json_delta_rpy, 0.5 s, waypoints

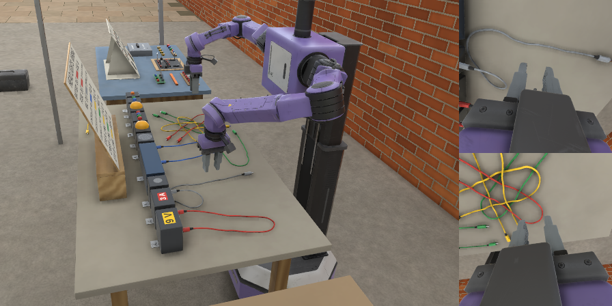R 382 -339 945, 0 0 -100, 3 -100 0, 30. L 446 250 887, 2 -15 -99, -99 -15 0, 30. Base. Camera 744 1380 1569, -27 -84 -47, -96 28 5

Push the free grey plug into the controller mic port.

{"right": {"position": {"x": 0.0, "y": -0.1, "z": -0.2}}, "left": {"position": {"x": -81.4, "y": -28.5, "z": -1.2}, "rotation": {"roll": -0.8, "pitch": 0.1, "yaw": -54.7}}}
